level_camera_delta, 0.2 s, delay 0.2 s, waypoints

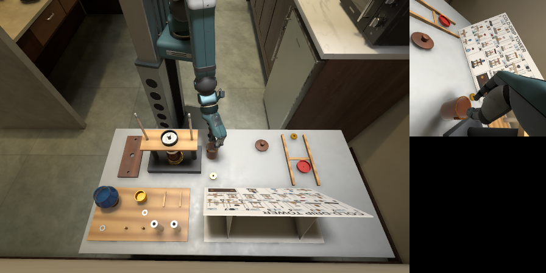R 30 679 395, -19 97 -12, 51 0 -86, 10, tips 15 29 124, 15 64 125, 7 43 74. Base. Camera 787, 0 85 53, 100 1 0

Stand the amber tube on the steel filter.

R499504501500500500531t500479500i500521500m500500499 B500500500
